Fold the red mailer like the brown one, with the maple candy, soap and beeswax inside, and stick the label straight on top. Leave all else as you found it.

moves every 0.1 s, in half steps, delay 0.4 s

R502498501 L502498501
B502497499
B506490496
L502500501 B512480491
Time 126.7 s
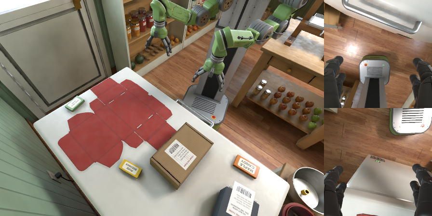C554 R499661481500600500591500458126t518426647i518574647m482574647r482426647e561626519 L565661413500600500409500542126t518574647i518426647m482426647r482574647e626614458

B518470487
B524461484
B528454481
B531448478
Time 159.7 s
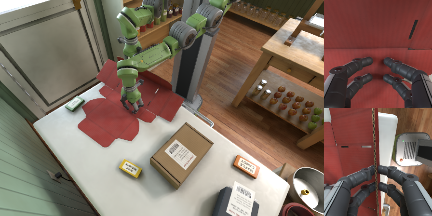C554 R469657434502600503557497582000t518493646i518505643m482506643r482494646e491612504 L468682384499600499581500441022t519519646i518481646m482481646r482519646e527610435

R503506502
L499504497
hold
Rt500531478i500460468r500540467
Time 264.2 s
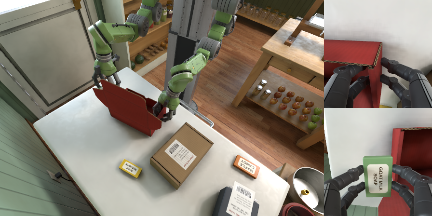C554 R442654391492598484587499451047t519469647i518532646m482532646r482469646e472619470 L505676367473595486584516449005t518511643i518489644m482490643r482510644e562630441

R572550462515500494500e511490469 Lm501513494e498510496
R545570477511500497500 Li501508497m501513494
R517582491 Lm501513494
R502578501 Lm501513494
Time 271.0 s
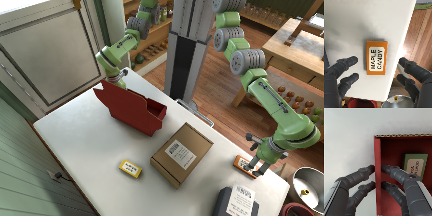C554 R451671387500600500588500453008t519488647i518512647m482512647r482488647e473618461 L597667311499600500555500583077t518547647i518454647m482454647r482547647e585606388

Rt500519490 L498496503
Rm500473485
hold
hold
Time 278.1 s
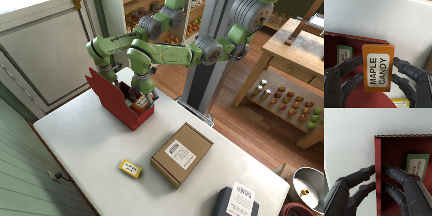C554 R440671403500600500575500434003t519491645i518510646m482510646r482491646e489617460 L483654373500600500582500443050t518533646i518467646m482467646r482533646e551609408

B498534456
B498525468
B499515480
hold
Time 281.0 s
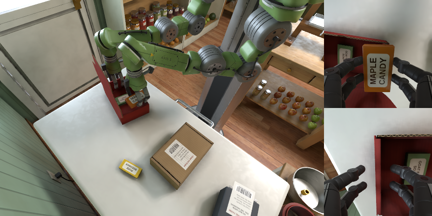C554 R443671418500600500553500415048t519468646i518532647m482531647r482469647e509617459 L476654377500600500562500422050t518533646i518467646m482467646r482533646e551609390

R502496501
hold
R501472503500496500500
R499434506497488501500
R494422515494472503500 L489498515500502500500
R491442525491454504500 L469500535500506500500
R485462531489446503500 L452502549500508500500
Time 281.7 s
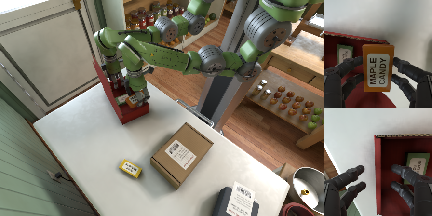C554 R443670418500600500553500415049t519467646i518533647m482533647r482467647e508617459 L476654377500600500562500422050t518533646i518467646m482467646r482533646e551609390

R483470530488444505500e490496510 L447504553499508502500e450500515
R482472529489442507500 L448504551499510502500
R483472530488442509500 L451504550501510503500
R486470529487442511500 L457516544501508503500
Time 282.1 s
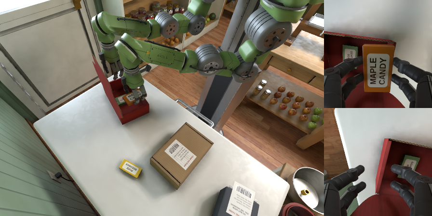C554 R441657421498600494573497432049t519467646i518533647m482533647r482467647e508612461 L472654382501600500560500420050t518533646i518467646m482467646r482533646e548608391

R489472528489444512500 L466540536499506502500
R487472527490444513500 L476560523
R485472526491444516500 L488572509
R485474526490444517500 L497568501
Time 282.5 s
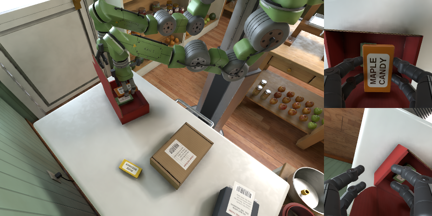C554 R437651427497599484595498469049t519467646i518533647m482533647r482467647e507612466 L460656393500600500554500416050t518533646i518467646m482467646r482533646e537607395

R487474527490444517500 L501556498
R486472529492444518500 L501540498
R486472529491446520500 L503526499
R489478519494460515500 L504514498
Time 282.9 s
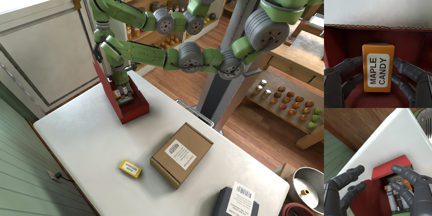C554 R433645433495597475599508511049t519467646i518533647m482533647r482467647e505613471 L455669397501600499553499415050t518533646i518467646m482467646r482533646e532611397

R498490508496482507500
hold
hold
hold
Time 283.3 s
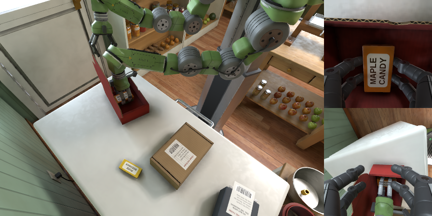C554 R429639439494594466585522548049t519467646i518533647m482533647r482467647e502614475 L455677397500600499553499415050t518533646i518467646m482467646r482533646e532616397

hold
hold
R504498498
hold
hold
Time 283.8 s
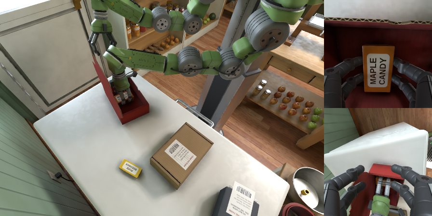C554 R429639440494594465582524551049t519467646i518533647m482533647r482467647e501614476 L455677397500600499553500415050t518533646i518467646m482467646r482533646e532616397

Li500515497m500514497r500486497
L504500500t500495499i500507499m500507499r500493499
Lt500501500i500500501m500500501r500500501
Li500499500m500499500r500501500
L504492498t500501500i500499500m500499500r500501500
L505454496t500502500i500498500m500498500r500502500
L508414491t500503500i500497500m500497500r500503500
L523410467t500506500i500495500m500495500r500506500
L541426440501502498500r500505500
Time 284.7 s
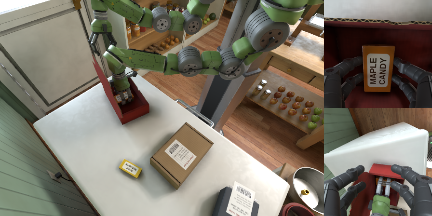C554 R429639439494594465583524551049t519467646i518533647m482533647r482467647e501614476 L455677397500600499553499415054t518535646i518465647m482465647r482535647e532616397

R504496498 L552450421501508498500t500503500r500503500
L556470410501516498500
L559486404501526498500
L559494404500534500500
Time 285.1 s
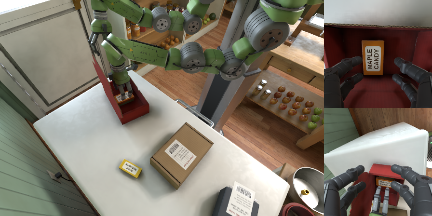C554 R429639440494594465583524551049t519467646i518533647m482533647r482467647e501614476 L458662393500600499552500415062t518539646i518461647m482461647r482539647e534610396

L559498407498536499500
L558498406498538499500
L551500402499542497500
L540500401499544497500
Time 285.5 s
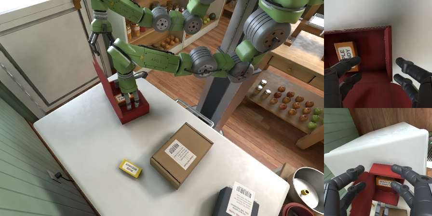C554 R429639439494594465583524551049t519467646i518533647m482533647r482467647e501613476 L469656373499600500539501408065t518541646i518460647m482460647r482540647e542610388

L522498395498548499500
L507500394500552500500
L493500395499552502500
L481500395497552501500
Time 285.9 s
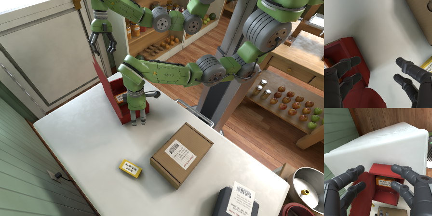C554 R429639439494594465583524551049t519467646i518533647m482533647r482467647e501613476 L480656352500600500510500400065t518541646i518460647m482460647r482540647e549613381

L476506397497544501500
L476518404497532501500
L481544420497518501500
L485560441
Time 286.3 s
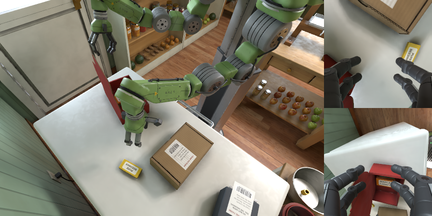C554 R429639439494594465583524551049t519467646i518533647m482533647r482467647e501614476 L480656329500600501472501404065t518541646i518460647m482460647r482540647e545614369

L492542470
L499514493
hold
hold
